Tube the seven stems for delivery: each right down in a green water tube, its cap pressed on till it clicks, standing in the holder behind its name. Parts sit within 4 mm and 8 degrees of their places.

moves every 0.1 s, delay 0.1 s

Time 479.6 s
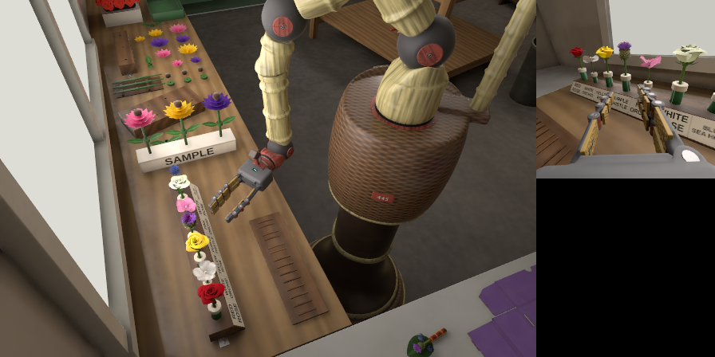C547 R467709415440515421421500561048e510594469

R522501527512499491500
R515499520510500493500
R511498514507500494500
R507499509506499495500
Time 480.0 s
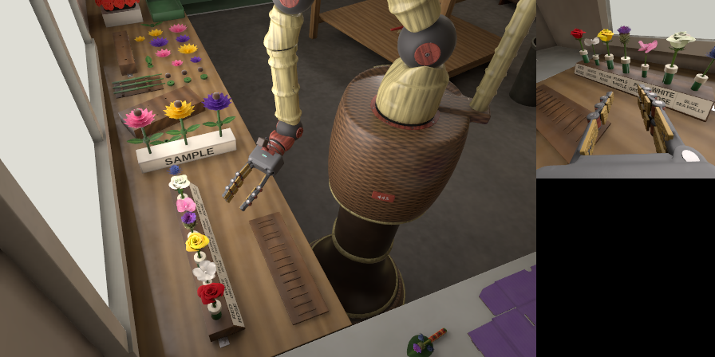C547 R476710426443535426421500561050e514582478

R503498505504499497500
hold
hold
hold
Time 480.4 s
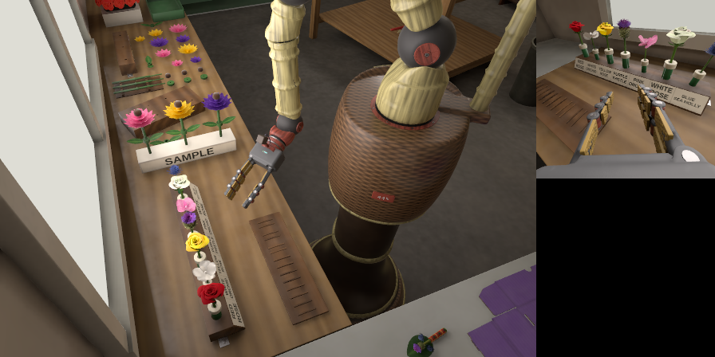C547 R477710429445542428420500560050e516577479

hold
hold
hold
hold
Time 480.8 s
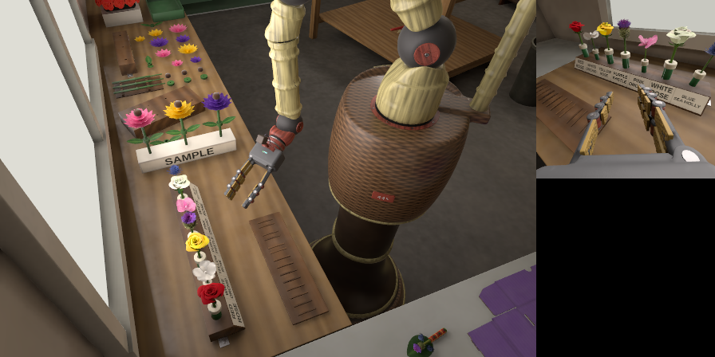C547 R477710428445542428420500560050e516577479

hold
hold
hold
hold
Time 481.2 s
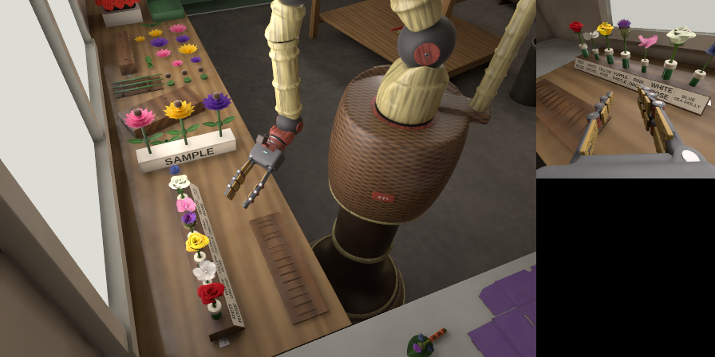C547 R477710428445542427420500560050e516577479

done
